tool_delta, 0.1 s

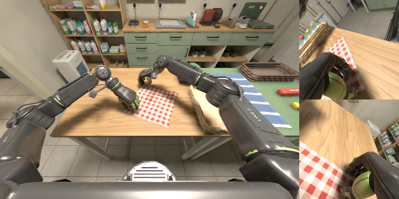R -31 455 506, -4 100 3, -92 -5 39, 30, tips 15 25 125, 21 69 126, 4 69 125, -12 70 121, -28 72 109. L -109 457 318, 4 100 0, -92 4 38, 30, tips 15 -24 124, 21 -69 126, 4 -69 125, -13 -70 122, -28 -72 109. Base. Head 0 50. Camera 479, 0 77 64, 100 0 0

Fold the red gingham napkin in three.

R500500504500500500501t500500500i500500500m500500500r500500500l500500500 L499500505500500500499t500500500i500500500m500500500r500500500l500500500 B500500500
